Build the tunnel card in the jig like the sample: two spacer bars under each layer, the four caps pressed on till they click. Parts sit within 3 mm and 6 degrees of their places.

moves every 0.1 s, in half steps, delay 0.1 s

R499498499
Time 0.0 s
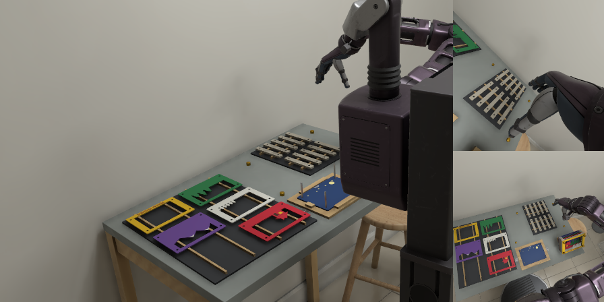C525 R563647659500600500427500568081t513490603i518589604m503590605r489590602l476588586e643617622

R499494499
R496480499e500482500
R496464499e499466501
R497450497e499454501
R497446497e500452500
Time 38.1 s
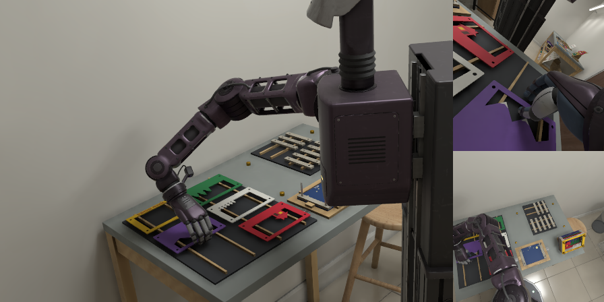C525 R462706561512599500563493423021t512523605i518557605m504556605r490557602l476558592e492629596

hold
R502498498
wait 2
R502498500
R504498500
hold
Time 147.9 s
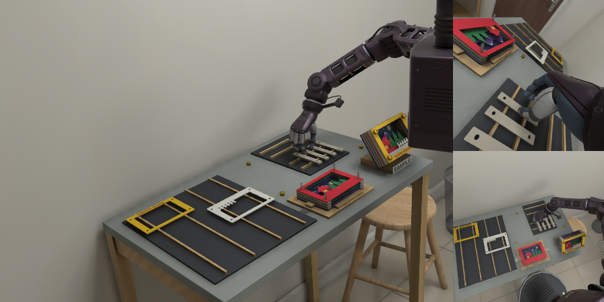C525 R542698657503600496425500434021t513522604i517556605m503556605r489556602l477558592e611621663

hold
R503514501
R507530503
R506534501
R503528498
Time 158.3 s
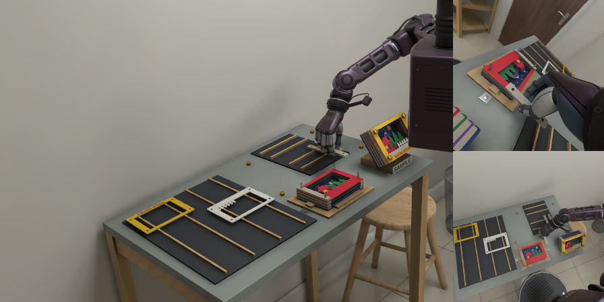C525 R559690631504600497431501428012t514526604i518551605m504550605r490547603l476547592e630617664

R524510423497494499500
R516512447
hold
R500502493
hold
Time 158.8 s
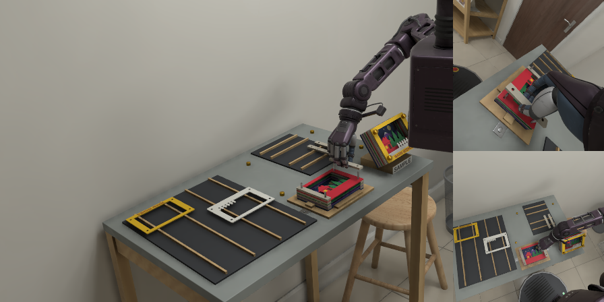C525 R564691615504600496434500425012t514527604i518552605m504551606r489548603l476547592e628618664

hold
hold
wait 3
R502508499504498502500
R502516499505494504500
R502516499
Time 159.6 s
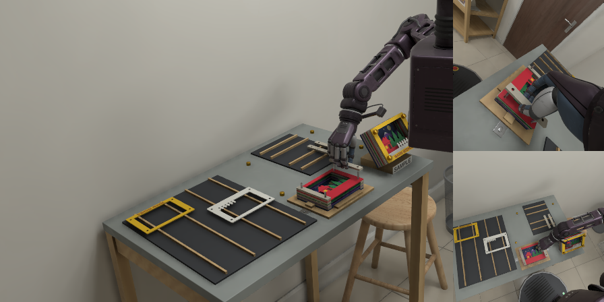C525 R565693615503600498434500425012t514527604i518552605m504551606r489548603l476547592e627618664

R500512500503498501500
hold
R501502497t497510497r500496498
hold
hold
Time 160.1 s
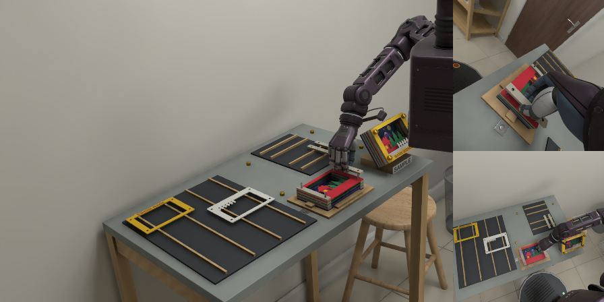C525 R565695615502600499436501423012t513526604i518551605m504550606r489547603l476547592e627619664

R499516498
R498530497
R498524497
hold
hold
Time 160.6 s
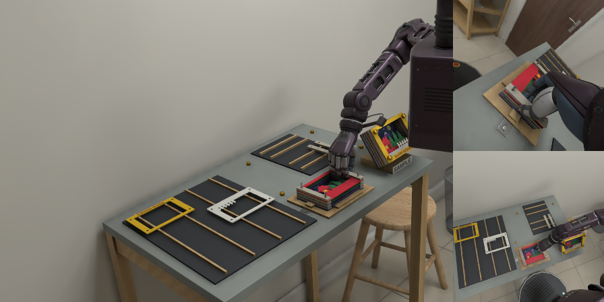C525 R565699615502600499436501423012t513526604i518551605m504550606r489547602l476547592e625621664

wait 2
Rt498508498i500496499r501497499
Rt499503500i500499500m500499500r500499500
R501500497t500499500i500501500m500501500r500501500l500501500
Rt500497500i500503500m500504500r500503500l500504500
Rt500497500i500504500m500505500r500504500l500505500
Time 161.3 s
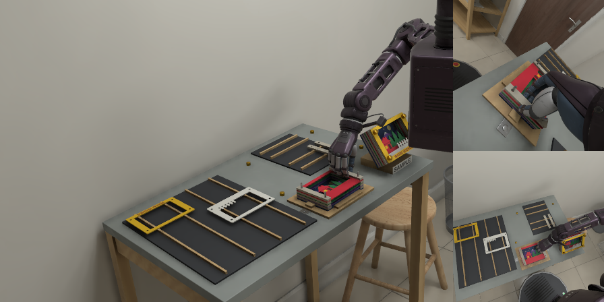C525 R565699615502600499436501423014t513525605i518552605m504551606r489548603l476547592e625621664

Rt500497500
Rt500499500i500501500m500503500r500507500l500507500
Rl500507500
R499496498
R499474498i500501500
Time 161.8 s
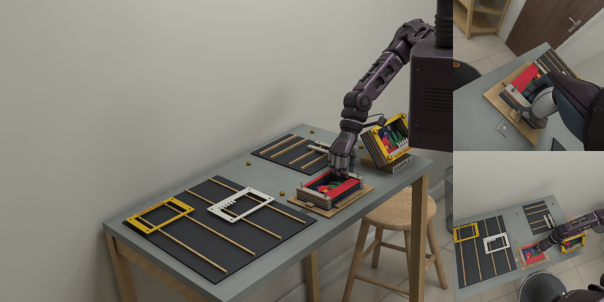C525 R565699615502600499436501423021t513522605i518556605m504556606r489556603l476556592e625621664

R499454498
R501462497
hold
hold
hold
